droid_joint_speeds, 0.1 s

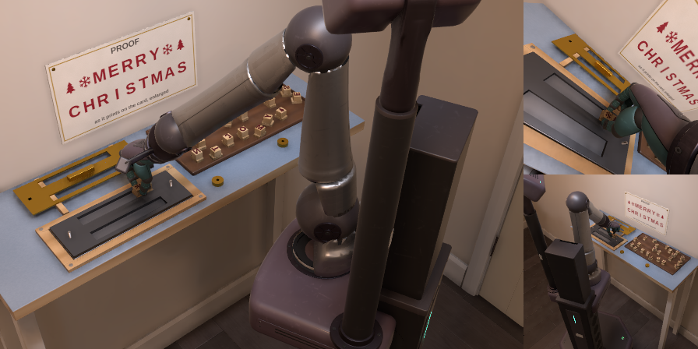R joints -21 7 -14 128 -60 18 81, 469 6 31, 4 -2 -100, 94 -34 5, 6, tips 16 32 124, 16 60 126, 7 45 63, -10 43 56, -22 42 51. Torso joints 566. Base. Camera -205 874 1013, 31 -68 -66, -90 -43 2

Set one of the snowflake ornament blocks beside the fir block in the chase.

[0.00, 0.00, 0.00, 0.00, 0.00, 0.00, 0.00, 0.91, 0.001, -0.027, 0.001, -0.003, 0.025, 0.001, 0.000, 0.000, 0.000, 0.000, 0.000, 0.000, 0.000, 0.000, 0.000, 0.000, 0.000, 0.000, 0.00]
